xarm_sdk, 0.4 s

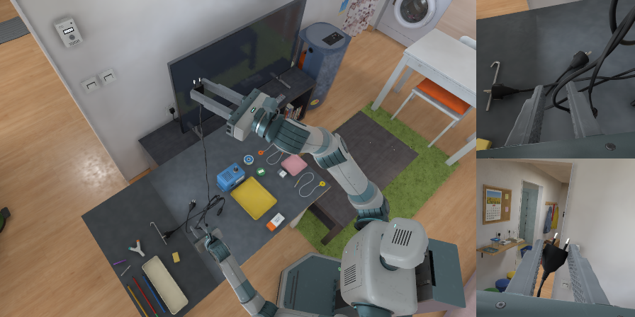R 751 -145 1737, 95 -31 3, -31 -95 0, 36. L 819 -67 847, 64 -50 -59, -61 -79 0, 32. Camera 549 361 2287, 10 -51 -85, -97 -24 4
right.set_servo_cartesian([750.9, -145.1, 1736.9, -1.6, -88.2, 163.8])
right.set_gripper_position(241)
left.set_servo_cartesian([819.0, -67.1, 846.7, -179.8, -53.9, -38.1])
left.set_gripper_position(209)

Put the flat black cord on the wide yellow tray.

right.set_servo_cartesian([751.0, -144.9, 1737.0, -1.2, -88.1, 163.4])
right.set_gripper_position(175)
left.set_servo_cartesian([819.1, -67.0, 846.4, -179.8, -53.9, -38.0])
left.set_gripper_position(0)
